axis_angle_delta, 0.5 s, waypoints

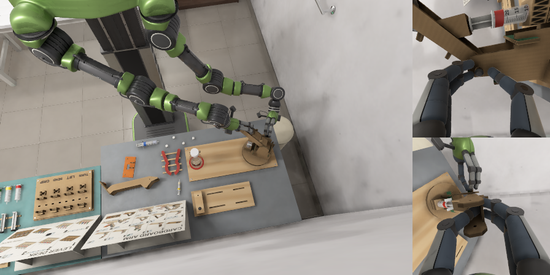R 449 537 1069, 18 83 -52, 30 46 84, 0, tips 0 -8 145, 12 6 146, -12 6 146. L 455 651 956, 88 -48 4, 15 21 -97, 24, tips 0 20 145, 12 -21 147, -12 -20 146. Base. Camera 852 272 2096, -36 5 -93, 17 98 -1

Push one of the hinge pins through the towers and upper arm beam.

right position: 0.0 0.0 0.0; rotation: 0.91 -0.40 0.09 0.1; thumb: 0.0 2.4 -1.2; index: 0.0 -2.4 -1.4; middle: 0.0 -2.6 -1.6
left position: -0.8 0.5 0.1; gripper: 2.4; thumb: 0.0 0.0 0.0; index: 0.0 0.0 0.0; middle: 0.0 0.0 0.0
base: 0.0 0.0 0.0
